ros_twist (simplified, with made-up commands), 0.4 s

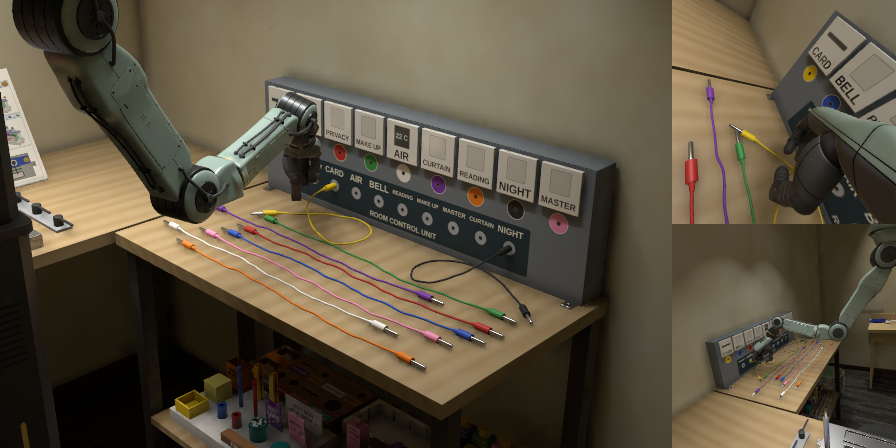R 691 244 866, 3 -3 -100, 69 72 0, 12, tips 22 34 129, 23 78 130, 8 53 90, -14 49 80. Camera -502 -1263 1620, 60 70 -39, 76 -66 0

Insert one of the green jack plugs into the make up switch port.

twist: {linear: {x: -0.056, y: 0.005, z: -0.024}, angular: {x: 0.38, y: 0.24, z: -1.02}}
gripper: {position: 0.012}
thumb: {thumb_x: 0.000, thumb_y: 0.000, thumb_z: 0.000}
index: {index_x: 0.000, index_y: 0.000, index_z: 0.000}
middle: {middle_x: 0.000, middle_y: 0.000, middle_z: 0.000}
ring: {ring_x: 0.000, ring_y: 0.000, ring_z: 0.000}
